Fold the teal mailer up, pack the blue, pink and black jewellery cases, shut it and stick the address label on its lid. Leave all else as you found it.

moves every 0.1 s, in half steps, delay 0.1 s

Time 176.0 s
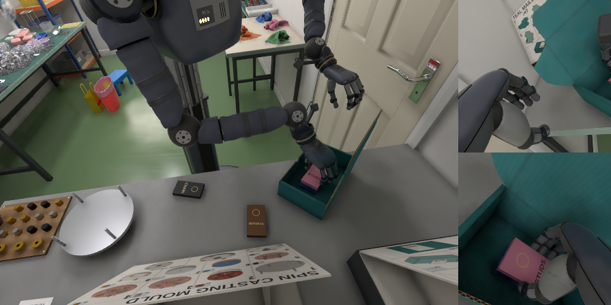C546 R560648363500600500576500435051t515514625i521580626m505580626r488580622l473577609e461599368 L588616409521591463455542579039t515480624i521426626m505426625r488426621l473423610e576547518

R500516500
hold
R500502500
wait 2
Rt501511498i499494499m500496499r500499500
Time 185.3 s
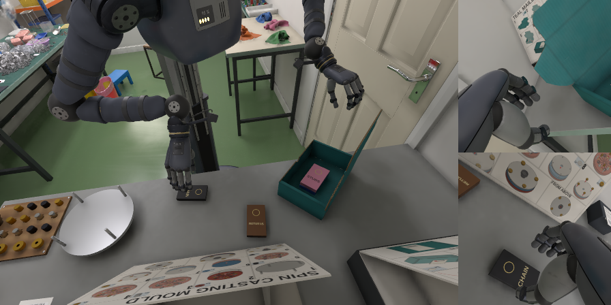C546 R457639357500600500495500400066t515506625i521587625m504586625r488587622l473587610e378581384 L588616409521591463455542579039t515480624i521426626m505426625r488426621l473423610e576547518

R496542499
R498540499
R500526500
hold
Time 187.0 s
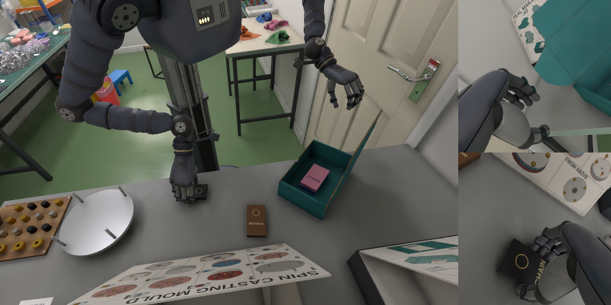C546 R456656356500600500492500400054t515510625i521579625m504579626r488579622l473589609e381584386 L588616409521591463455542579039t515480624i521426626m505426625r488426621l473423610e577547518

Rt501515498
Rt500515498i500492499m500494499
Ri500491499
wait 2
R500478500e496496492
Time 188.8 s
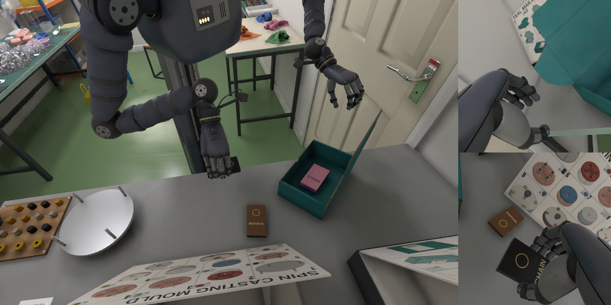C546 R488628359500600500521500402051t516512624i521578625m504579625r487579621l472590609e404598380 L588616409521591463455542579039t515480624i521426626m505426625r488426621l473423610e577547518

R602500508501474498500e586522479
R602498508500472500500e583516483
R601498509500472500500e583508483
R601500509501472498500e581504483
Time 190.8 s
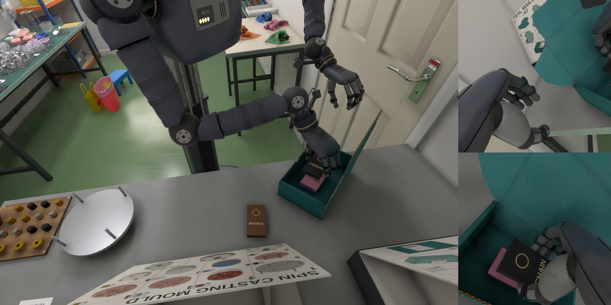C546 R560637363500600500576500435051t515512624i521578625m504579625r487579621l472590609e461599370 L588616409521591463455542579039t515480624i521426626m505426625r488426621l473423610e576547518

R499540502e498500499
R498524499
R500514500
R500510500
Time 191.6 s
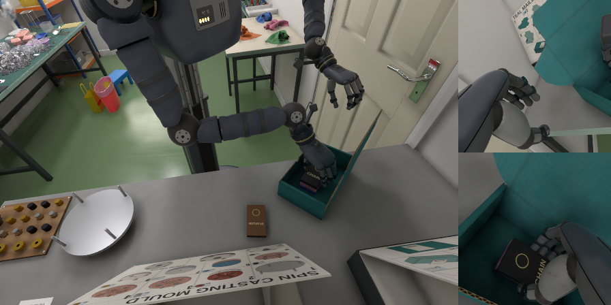C546 R560648363500600500576500435051t515512624i521578625m504579625r487579621l472590609e460600370 L588616409521591463455542579039t515480624i521426626m505426625r488426621l473423610e576547518

hold
hold
hold
R498498499
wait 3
Rt500508500i500496500m500497500r500499500
Rt500499500i500499500m500499500r500499500
Rt500498500i500502500m500502500r500502500l500501499
Rt500498500i500503500m500503500r500503500l500503499
Rt500497500i500504500m500505500r500505500l500504498
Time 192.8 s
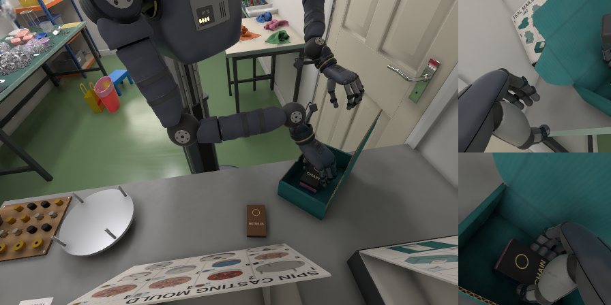C546 R560648363500600500576500435055t515510624i521579625m504580625r487580621l473590609e460600370 L588616409521591463455542579039t515480624i521426626m505426625r488426621l473423610e576547518

Rt500495500i500507500m500507500r500507500l499507497
Rt500497500r500506500l500504498
Rl499502499
Ri500502500l499500500
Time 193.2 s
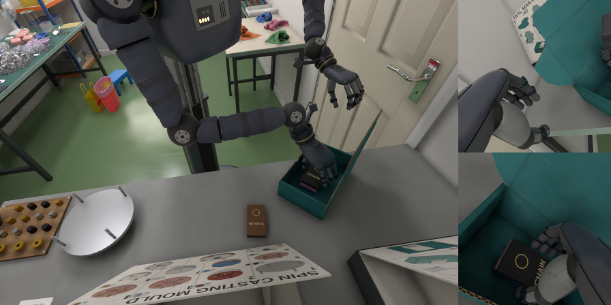C546 R560648363500600500576500435066t515506624i521586625m504587625r487588621l473592608e460600370 L588616409521591463455542579039t515480624i521426626m505426625r488426621l473423610e576547518

Rl499498501
hold
R500498500
R500490500
R500476500
R499456502
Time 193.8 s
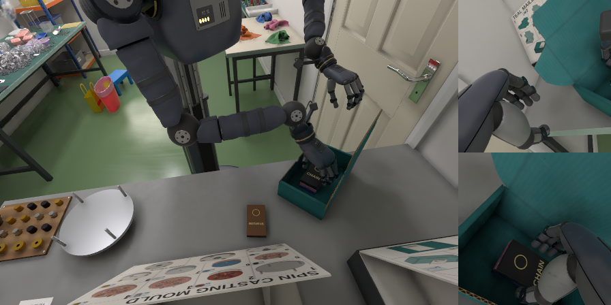C546 R560646363500600500576500435067t515506624i521587625m504587625r487588621l472589609e460600370 L588616409521591463455542579039t515480624i521426626m505426625r488426621l473423610e576547518

R496434502
R487424497498498499500
R472426487495496493500
R453442475492492488500e446504464
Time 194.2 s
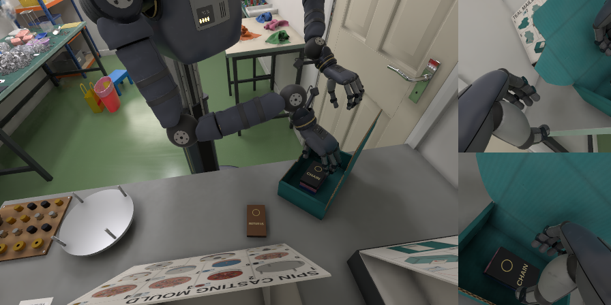C546 R558631362502600499577498436067t515506624i521587625m504587625r487588621l472590609e460599369 L588616409521591463455542579039t515480624i521426626m505426625r488426621l473423610e576547518

R435464460489486486500
R422478450487484482500
R419482447486484479500
R423482446486484479500
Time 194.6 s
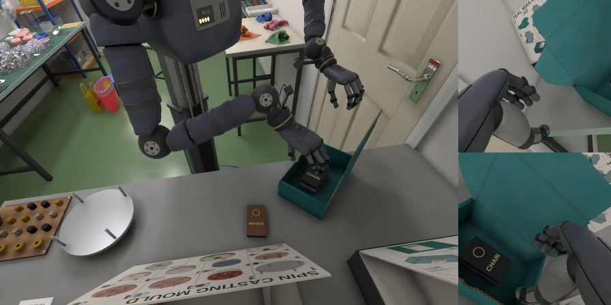C546 R543623353515598491581482445067t515506624i521587625m504587625r487588621l472590609e442600360 L588616409521591463455542579039t515480624i521426626m505426625r488426621l473423610e576547518

R427480444488486480500
R432478440488486480500e388454451
R436478436486486479500e393444455
R452482448491490482500e420452472
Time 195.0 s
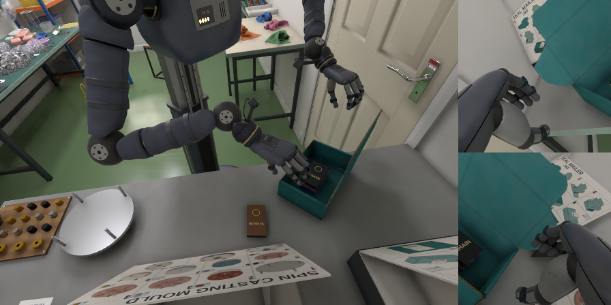C546 R528618340532593483583464457067t515506624i521587625m504587625r487588621l472590609e416593349 L588616409521591463455542579039t515480624i521426626m505426625r488426621l473423610e576547518

R478492477e463476488
hold
hold
hold
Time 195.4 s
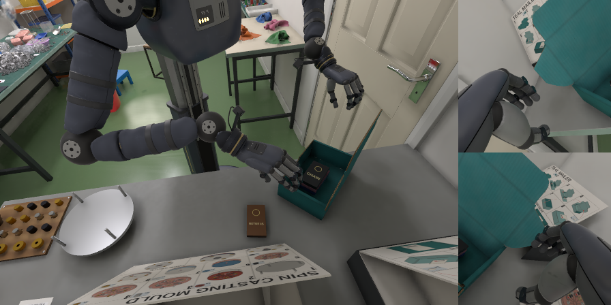C546 R524616335538591482582458461067t515506624i521587625m504587625r487588621l472590609e405587346 L588616409521591463455542579039t515480624i521426626m505426625r488426621l473423610e576547518

hold
R498500499498500499500 B500500501
B500500510
R500500500500500500500 B500500525
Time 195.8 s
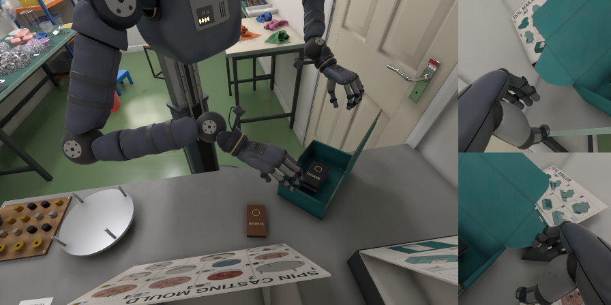C546 R524617335538591482582458461067t515506624i521587625m504587625r487588621l472590609e405587346 L588616409521591463455542579039t515480624i521426626m505426625r488426621l473423610e576547518

B500500535
R503498503 L502500504 B500500531
B500500516
R499500499 L497500497
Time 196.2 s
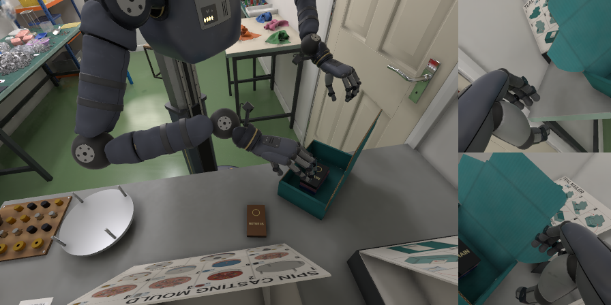C546 R534616341540591485585458469067t515506624i521587625m504587625r487588621l472590609e413587341 L591616421524591465448542574039t515480624i521426626m505426625r488426621l473423610e569547527

L497500494
hold
hold
hold
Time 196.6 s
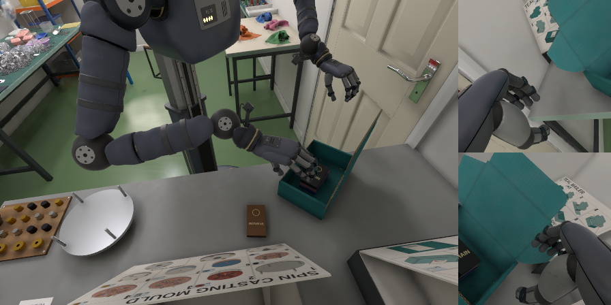C546 R533616341540591485585458469067t515506624i521587625m504587625r487588621l472590609e414587341 L590616420524591465448542574039t515480624i521426626m505426625r488426621l473423610e569547528

hold
hold
hold
R496498493508512494500t500505500i500495500m500495500r500495500l500496500 L498498493493490507500t500506500i500494500m499494500r500494500l499494500
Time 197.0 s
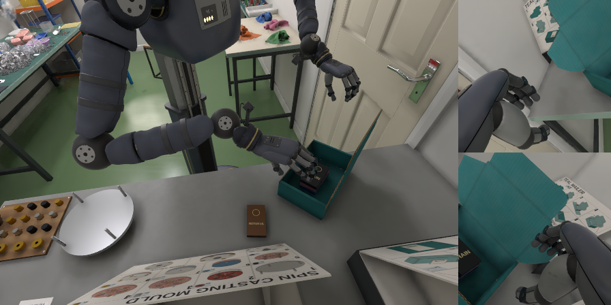C546 R533616341540591485585458469067t515506624i521587625m504587625r487588621l472590609e414587341 L590616420524591465448542574039t515480624i521426626m505426625r488426621l473423610e569547528

R491496489518522490500 L498496487485478516500
R489496489521526487500t500505500i500495500m500495500r500495500l500496500 L497496486482474519500
R490496487522526486500t500504500i500496500m500496500r500496500l500497500 L496498485483476520500m500498500
R491498486521526487500i500498500m500499500 L497496483485476519500
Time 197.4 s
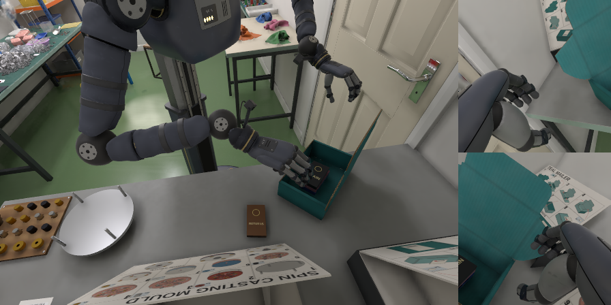C546 R532616339545589491575457450057t515511624i521582625m504582625r487583621l472585609e412590347 L590616418520589459433543561050t515486624i521420626m504421625r488420621l472418610e568551527

R491498486521528487500t500507500i500496500m500498500 L497496483483474517500
R490496487521528487500t500501500i500499500 L497498483482476519500
R490496487521526487500t500506500i500496500m500497500 L498496484482476519500
R490496487521526487500t500498500i500501500m500499500 L497496486483474517500
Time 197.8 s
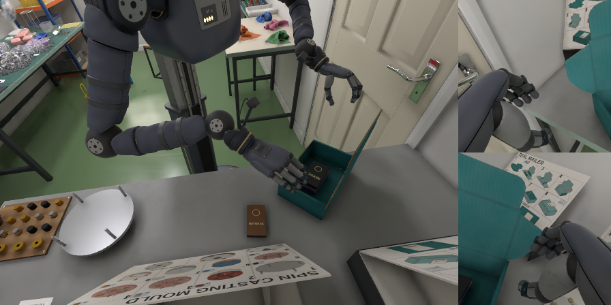C546 R530615336552585495558460429050t515515624i521579625m504580625r487581621l472583609e410594358 L589615413515585450417539541051t515486624i521420626m504420625r488420621l472417610e565558525

R490498487521526487500i500501500 L494496483483476517500
R490498487520526488500m500501500e505514541 L495496482485476519500
R490496487521526487500 L497498483483476520500e490532482
R490498487522526488500 L497498483482476519500e488532480
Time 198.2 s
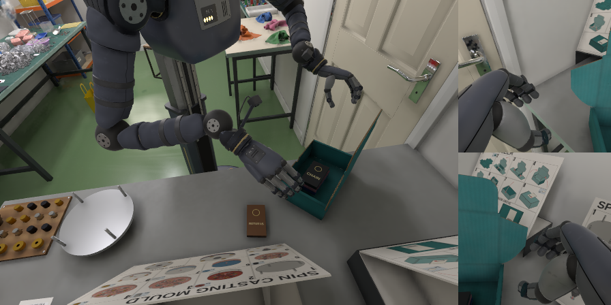C546 R528614333560580498539469413051t515514624i521580625m504579625r487581621l472583609e410597367 L588614410514581443407530520051t515486624i521420626m504420625r488420621l472417610e562566522

R491498486521526487500 L497498483483476517500
R494498486521526484500 L498498482482476519500
R496500487522526486500 L498498482480476517500
R497500486521524484500 L501500479479478516500
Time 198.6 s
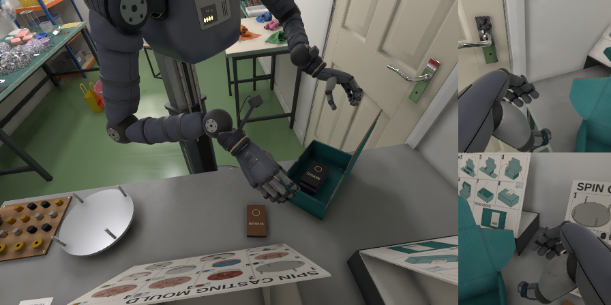C546 R527613330568573498517481403051t515514624i521580625m504580625r487581621l472583609e413600377 L587613405514574434401517498051t515486624i521420626m504420625r488420621l472417610e559574517

R500502483521522481500 L504502476478480517500
R505506480521520478500e513504513 L508506472475484515500
R514508477518516476500e507502493 L515510467472488512500
R528512474511504472500e510502487 L525514460469496506500
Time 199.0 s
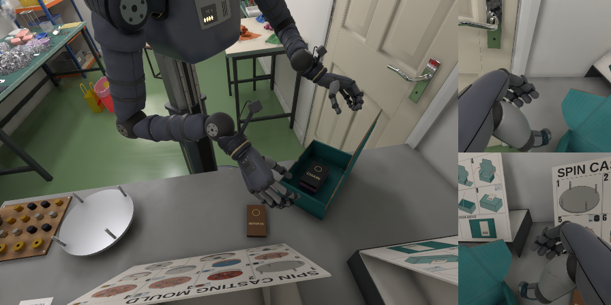C546 R528614326578562498500496400051t515514624i521580625m504580625r487581621l472583609e417602384 L589614399516562423402503483051t515486624i521420626m504420625r488420621l472417610e554582512

R541518473507494467500e515504484 L530518457467506499500
R548522471502492466500e521506481 L535520458466510495500
R546520472498490467500e527506481 L535520461469510495500e457538470
R528512483498494479500e518504490 L519514477482506496500
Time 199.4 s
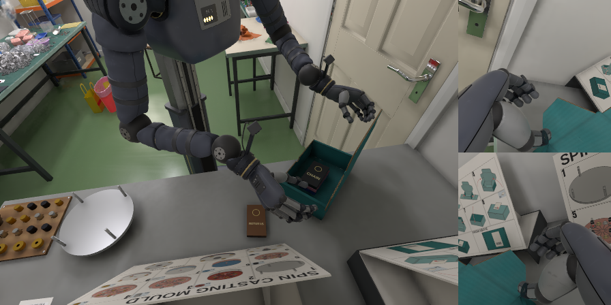C546 R537617320591541503503501400051t515514624i521580625m504580625r487581621l472583609e421602380 L596617389512541410401499486051t515486624i521420626m504420625r488420621l472417610e549588507

Re506502497
L499500501499500499500
hold
R501500501
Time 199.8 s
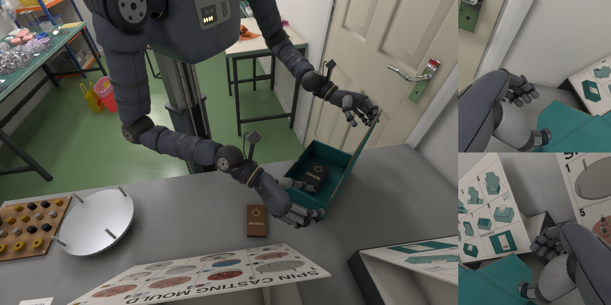C546 R539618319593535504504500400051t515514624i521580625m504580625r487581621l472583609e423603379 L597618387511536407401500488051t515486624i521420626m504420625r488420621l472417610e544592504

hold
hold
R500500500
R500500500
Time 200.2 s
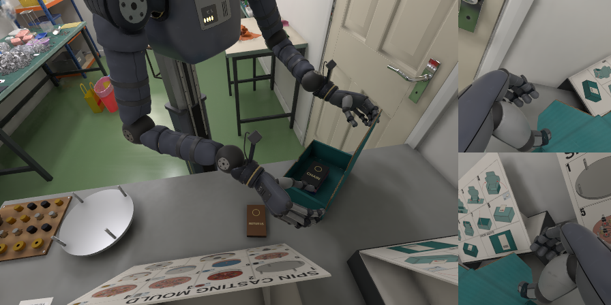C546 R540618319593536504504500400051t515514624i521580625m504580625r487581621l472583609e423603379 L598618387511536407401500488051t515486624i521420626m504420625r488420621l472417610e544592504

hold
hold
R516504501501504499500 L503502486500498500500
R528504502500510497500 L505502472497494500500
R531502505500514497500 L507504467497492500500
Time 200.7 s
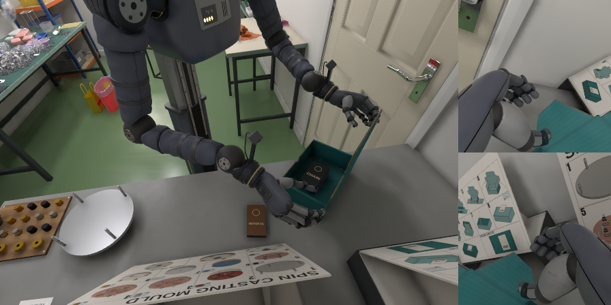C546 R541618319594535503503500400051t515514624i521580625m504580625r487581621l472583609e425604380 L598618386512536407401500487051t515486624i521420626m504420625r488420621l472417610e544593503

R530502507500512500500 L504504470499490499500
R527502507500510500500 L498502473500490500500
R524502507500510500500 L495500473500490500500
R524502507500510500500e549496539 L495500470500490500500
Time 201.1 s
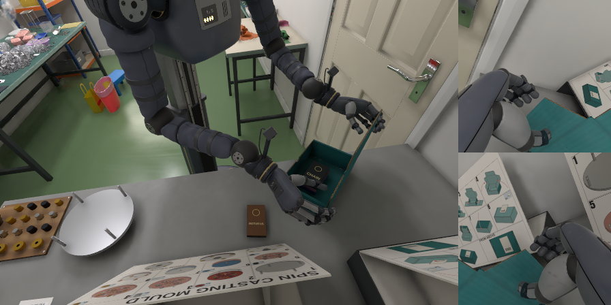C546 R548619320594534495494500400051t515514624i521580625m504580625r487581621l472583609e437605391 L599619379518534408402500480051t515486624i521420626m504420625r488420621l472417610e541597494

R524500507500510500500e541494532 L497502472500490500500
R516500504 L498500484
L499500496500498500500
R499500501
